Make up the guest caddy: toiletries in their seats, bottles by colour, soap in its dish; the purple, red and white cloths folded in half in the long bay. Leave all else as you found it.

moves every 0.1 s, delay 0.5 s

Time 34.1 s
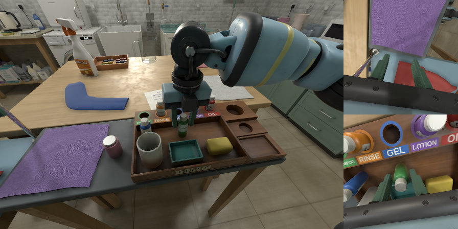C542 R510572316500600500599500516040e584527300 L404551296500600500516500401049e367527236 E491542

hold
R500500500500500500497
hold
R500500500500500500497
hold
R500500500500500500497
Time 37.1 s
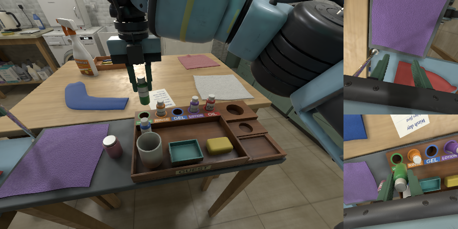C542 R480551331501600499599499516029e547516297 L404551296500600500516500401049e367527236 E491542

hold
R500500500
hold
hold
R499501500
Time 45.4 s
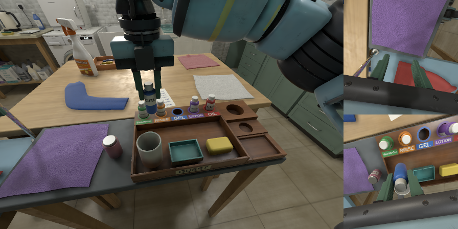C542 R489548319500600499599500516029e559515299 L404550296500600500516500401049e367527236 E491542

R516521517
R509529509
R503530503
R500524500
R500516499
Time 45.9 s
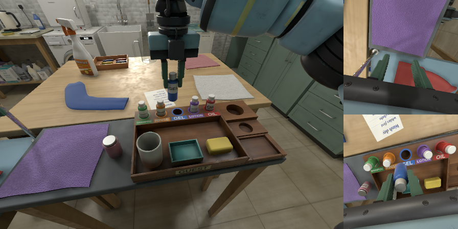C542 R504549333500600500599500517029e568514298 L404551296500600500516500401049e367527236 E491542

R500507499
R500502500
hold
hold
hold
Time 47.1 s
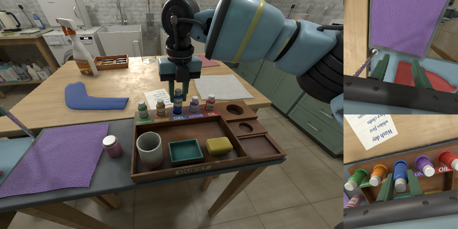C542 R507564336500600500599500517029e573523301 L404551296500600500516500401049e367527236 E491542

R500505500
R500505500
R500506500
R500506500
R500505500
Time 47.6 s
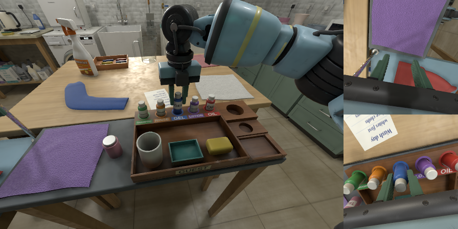C542 R507567336500600500599500517029e574524301 L404551296500600500516500401049e367527236 E491542

R500505500
R500505500
R500505500
R500504500
R500503500
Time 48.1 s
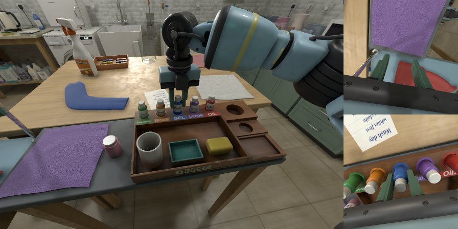C542 R507570336500600500599500516029e574526301 L404551296500600500516500401049e367527236 E491542

hold
R500500500
hold
hold
hold
hold
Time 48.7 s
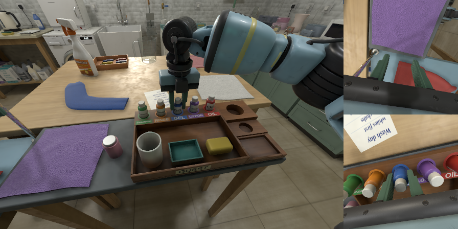C542 R507572336500600500599500516029e574527302 L404551296500600500516500401049e367527236 E491542

hold
R500500500500500500511
hold
hold
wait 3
R500495500
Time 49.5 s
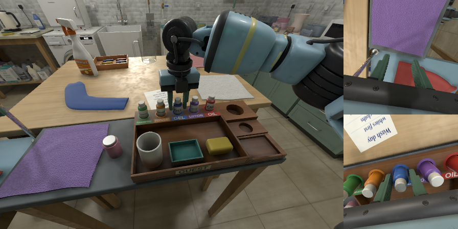C542 R507572336500600500599500517040e574527302 L404551296500600500516500401049e367527236 E491542

R500488500
R500479500
R499472499500501500500
R497470494
R495472488500500500508
R491482479
R487493471500500500514
R485500467
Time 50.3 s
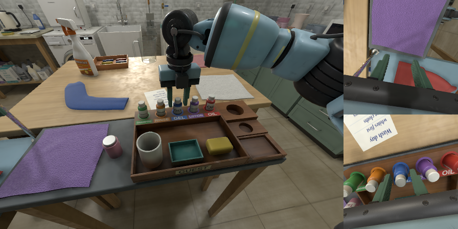C542 R507567336500600500599500517040e574524301 L404551296500600500516500401049e367527236 E491542

R485500466499500500506
R485500466e495493498
R485500467500500500506
R485500467
R485500467499500500508
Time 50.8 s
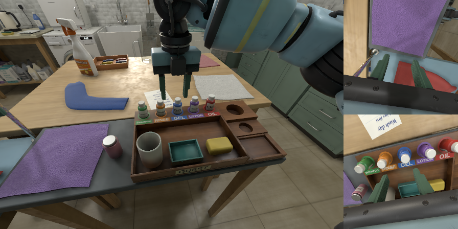C542 R503556328500600500599500516054e572519300 L404551296500600500516500401049e367527236 E491542

R485501467
R486504469
R490514477
R494526486
R497531494e500512504
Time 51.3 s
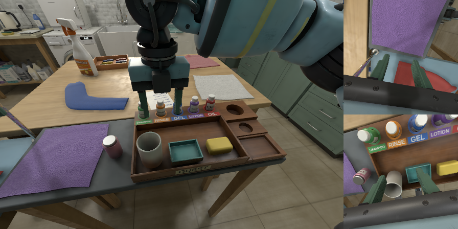C542 R494556310500600501599500516066e569516299 L404551296500600500516500401049e367527236 E491542

R499530498
R500523500
R500516500
R500507500
hold
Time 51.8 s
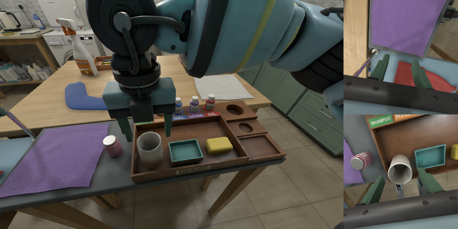C542 R488562296500600500599500516074e564517300 L404551296500600500516500401049e367527236 E491542

hold
R500500500500500500496
hold
R500500500500500500496
hold
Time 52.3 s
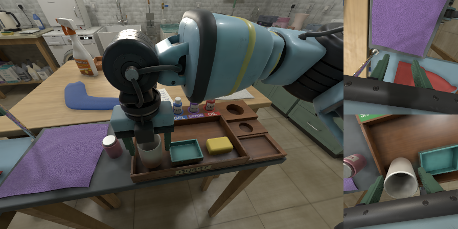C542 R488573295500600500599500516074e564522301 L404550296500600500516500401049e367527236 E491542

R500500500500500500496
hold
R500500500500500500496
hold
R500500500500500500496
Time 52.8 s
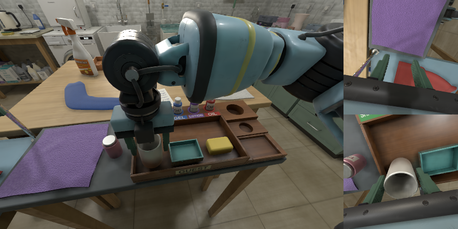C542 R488573295500600500599500516067e564522301 L404550296500600500516500401049e367527236 E491542

hold
R500500500500500500496
hold
hold
R500494501
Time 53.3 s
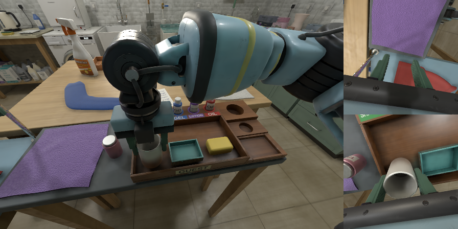C542 R488573295500600500599500516058e564522301 L404550296500600500516500401049e367527236 E491542

R500486501
R500475500
R501467500
R504461502
R509462505e507481493
R519472512e518487495
R530484519e527495497
R536493523
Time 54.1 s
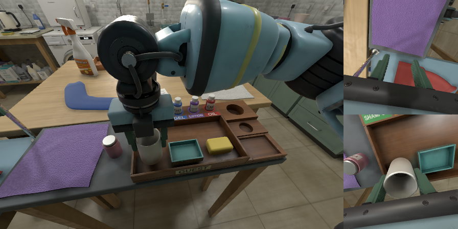C542 R488567295500600500599500516058e564519300 L404550296500600500516500401049e367527236 E491542

R536497523
R536499523501500500500
R536499523
R537499523
R537499523e528504493
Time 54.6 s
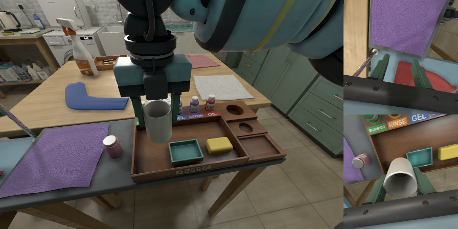C542 R496551300500600500599500516058e571512298 L404551296500600500516500401049e367527236 E491542

R537499523
R537498523
R537499524
R536499523e521500490
R536498523e520495488
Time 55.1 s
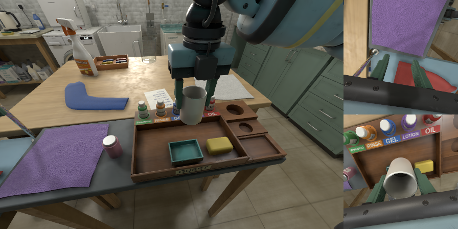C542 R516550313500600500599500516058e588517296 L404550296500600500516500401049e367527236 E491542

R536498523e518497489
R536498523
R536500523
R533509521
R527519517
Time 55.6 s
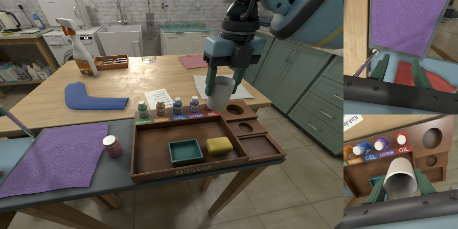C542 R536549325500600500599500516058e601519292 L404551296500600500516500401049e366527236 E491542

R515528510
R505532503
R500527500
R499518499
R500509500
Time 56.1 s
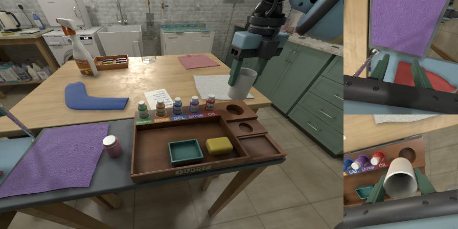C542 R556550337500600499599500516058e609520288 L404551296500600500516500401049e367527236 E491542

R500502500
hold
hold
hold
hold
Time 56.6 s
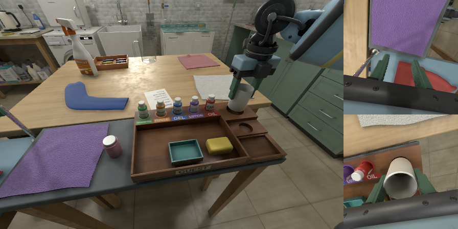C542 R560564339500600500599500516058e613527287 L404551296500600500516500401049e367527236 E491542

R500501499
R499503498
R499505498
R500506499
R500506500e501499499
R500505500
R500504500
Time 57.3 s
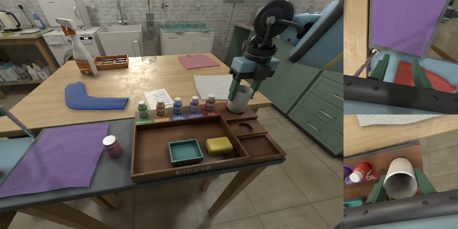C542 R560565339500600500599500516058e613528287 L404551296500600500516500401049e367527236 E491542

R500505500
R500506500
R500506500
R500505500
R500505500
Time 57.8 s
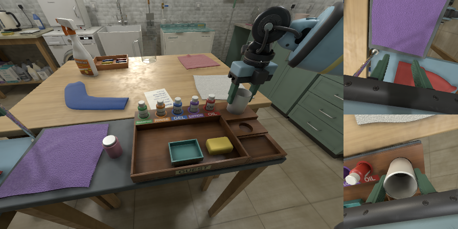C542 R559568339500600500599500516058e613528287 L404550296500600500516500401049e367527236 E491542

R500505500
R501505500
R501505500
R500505500
hold
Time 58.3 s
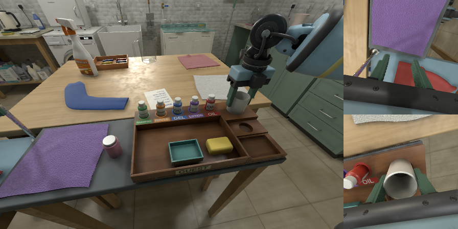C542 R559571339500600500599500516058e614529287 L404550296500600500516500401049e367527236 E491542

R500500500
hold
hold
hold
hold
hold
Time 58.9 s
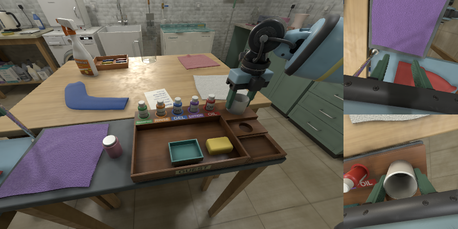C542 R560573339500600500599500516058e614530287 L404550296500600500516500401049e367527236 E491542

R500500500500500501512
hold
hold
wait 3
R500493500
R500484500
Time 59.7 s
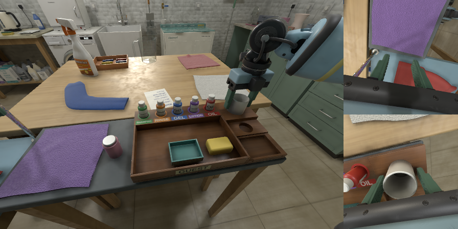C542 R560573339499600500599501516070e615530286 L404550296500600500516500401049e367527236 E491542

R499472500500500499500
R497465499
R486467494
R473476489500500500497
R462487486e480488509
R457496484e478490510
R455501482e476493511
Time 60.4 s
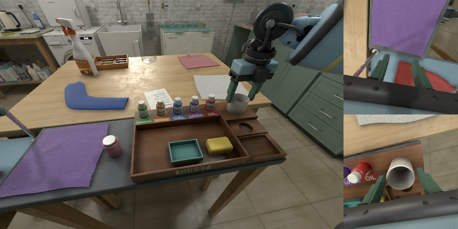C542 R559564339500600500599500516070e613528287 L404550296500600500516500401049e366527236 E491542

R455501482e475495511
R455500483500500500500e472492510
R456500483500500500496
R455500482
R455500483500500500496
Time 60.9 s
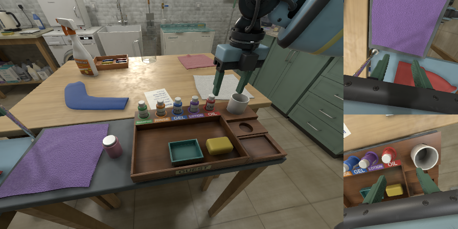C542 R542555332500600500599500516067e604521291 L404550296500600500516500401049e367527236 E491542

R455501483
R456501483
R455500483e463494503
R455500483499500501496e462494501
R455500482e461495499
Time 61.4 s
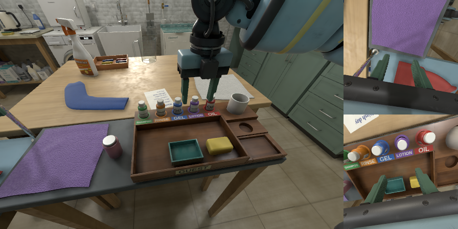C542 R517555323501600500599499516062e589518296 L404550296500600500516500401049e367527236 E491542

R455501483500500500500e459496497
R455500483
R455500483500500500496
R456502483
R458507484
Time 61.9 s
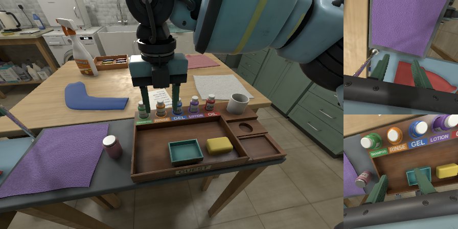C542 R492556314500600500599500516058e568515299 L404550296500600500516500401049e367527236 E491542

R468522488
R480536492
R491541497500500501500
R498539499e501517506
R501531500e504512505
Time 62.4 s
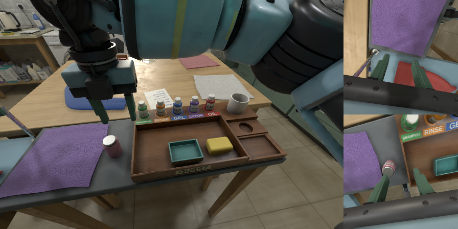C542 R468556304501600500599499516054e545514296 L404550296500600500516500401049e367527236 E491542

R501520500
R500510500
hold
hold
hold
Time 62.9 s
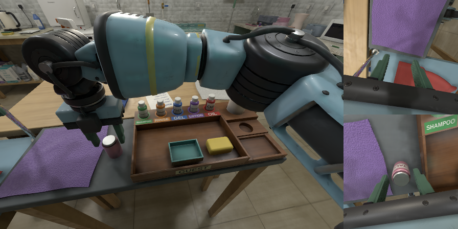C542 R460575302501600500599499516054e536522296 L404550296500600500516500401049e367527236 E491542

R500499500500500500497
R500500500500500500497
R500500500
hold
R500500500500500500497
hold
R500500500500500500497
hold
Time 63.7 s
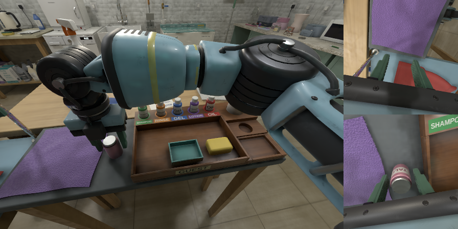C542 R460579302500600500599500516054e537525297 L404551296500600500516500401049e367527236 E491542

R500500500500500500497
hold
R500500500500500500497
hold
R500500500500500500497
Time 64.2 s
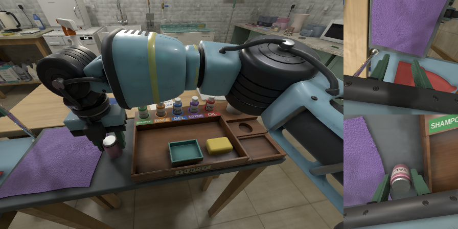C542 R460579302500600500599500516045e537525297 L404551296500600500516500401049e367527236 E491542

hold
R500500500500500500497
R500500500500500500497
R500500500500500500497
R500500500500500500497
R500500500500500500497
R500496500500500500497
R500490500500500500497
R500479500500500500497
R501468500500500500497
R508465502500500500497
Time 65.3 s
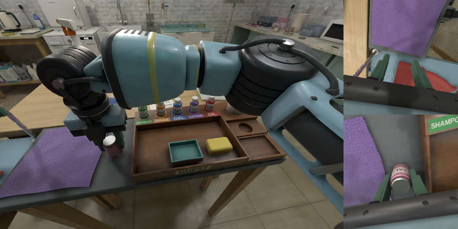C542 R460579302500600500599500516040e537525297 L404551296500600500516500401049e367527236 E491542

R522472504501500500497
R535482507500500500497
R543492508500500500497
R545498509500500500497e544496507
R546500509500500500497
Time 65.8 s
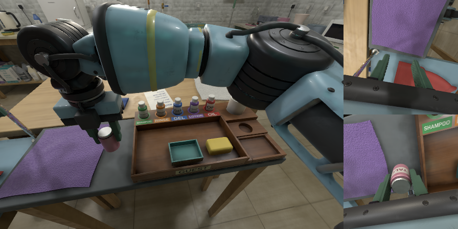C542 R461568302500600500599500516040e537521295 L404551296500600500516500401049e367527236 E491542

R546500509500500500497
R546500508499500500497
R545500508499500499497
R546500509500500499497
R546499509e542502493
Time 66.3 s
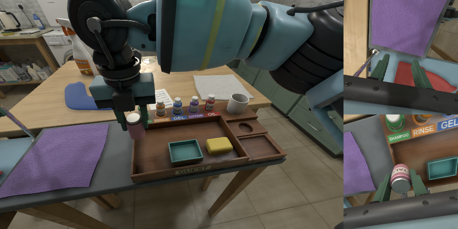C542 R481562306500600501599500516040e555516298 L404551296500600500516500401049e367527236 E491542

R546499509500500500497e541503491
R545499509500500500497e541505489
R545500509500500500497e540506487
R545500509500500499497
R545500509500500499497
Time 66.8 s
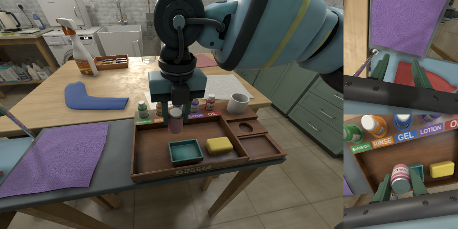C542 R506562310500600501599500516040e579518299 L404550296500600500516500401049e367527236 E491542

R545500509
R546500509500500500497
R546500509500500500497e532506479
R546500509500500500497
R539506508500500500497
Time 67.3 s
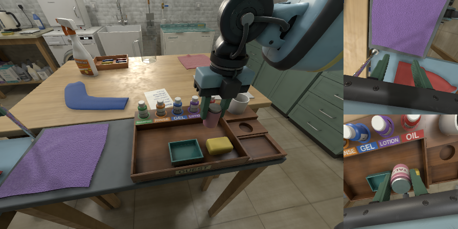C542 R531562315500600501599500516040e601521292 L404550296500600500516500401049e367527236 E491542

R529518506500500499497
R518523503
R507521501
R501514500
hold
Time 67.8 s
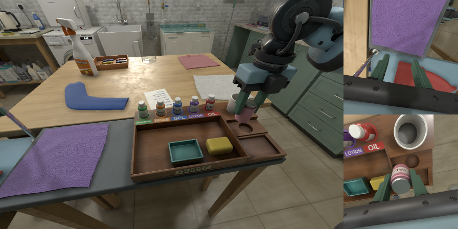C542 R556562319499600501599501516040e619526282 L404550296500600500516500401049e367527236 E491542

hold
hold
hold
hold
R500502501
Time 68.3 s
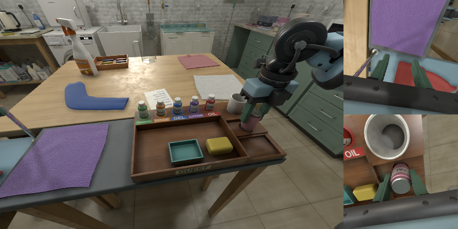C542 R563572320501600500599499516040e625532278 L404551296500600500516500401049e367527236 E491542

R500504501
R500505501
R500505500
R500505500
R500505500
R500505500
R500505500
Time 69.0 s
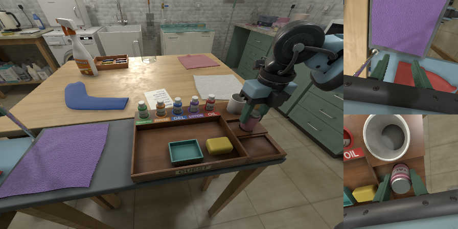C542 R563573321500600500599500516040e625532278 L404551296500600500516500401049e367527236 E491542

R500505500
R500505500
R500505500
R500500500
hold
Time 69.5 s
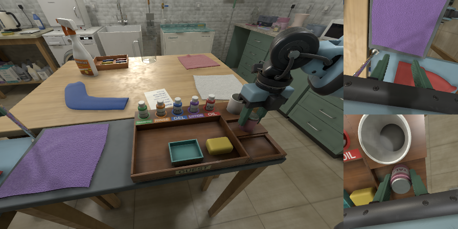C542 R563576321500600500599499516040e625533278 L404551296500600500516500401049e367527236 E491542

hold
hold
hold
R500500500500500500497
R500500500500500500513
hold
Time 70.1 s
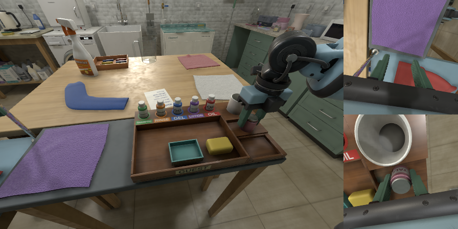C542 R563577321500600500599500516040e625534278 L404551296500600500516500401049e367527236 E491542

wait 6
R500494499
R500486499
R499476500
R496471499499500501506
R485476494
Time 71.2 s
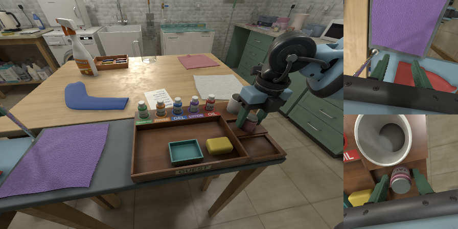C542 R563577321500600500599500516053e625534278 L404551296500600500516500401049e367527236 E491542

R473486488500500500507
R465495484e481489514
R462499484500500500508e479490515
R462500484e476491516
R462500484499500500507
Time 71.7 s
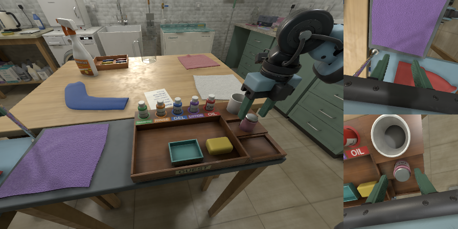C542 R561566320499600500599501516059e624531279 L404551296500600500516500401049e367527236 E491542

R462500483
R462500483500500500507
R463500484
R463500484500500501510e469491512
R463501485e469492511
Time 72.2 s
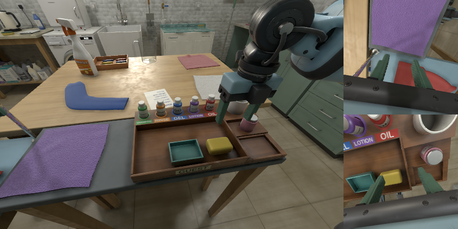C542 R542564312500600500599500516080e614526286 L404551296500600500516500401049e367527236 E491542

R465504486e471495510
R474514489e476500508
R484523492
R492522496
R498516499
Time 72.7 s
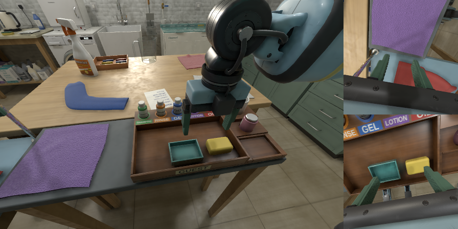C542 R521564303500600500599500516098e598522294 L404551296500600500516500401049e367527236 E491542

R500509500
hold
hold
hold
R500501501
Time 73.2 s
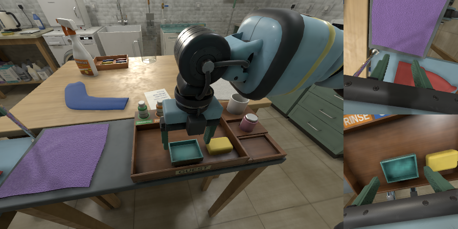C542 R511573299499600500599500516098e587523298 L404551296500600500516500401049e367527236 E491542

R500504501
R500507500499500499500
R500510500
R500511500
R500510500
R500508500
R499506500
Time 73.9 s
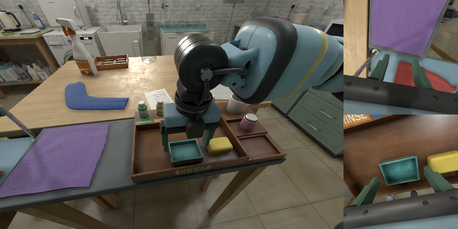C542 R511575299499600500599501516098e588525299 L404551296500600500516500401049e367527236 E491542

hold
hold
hold
R500500500500500500497
hold
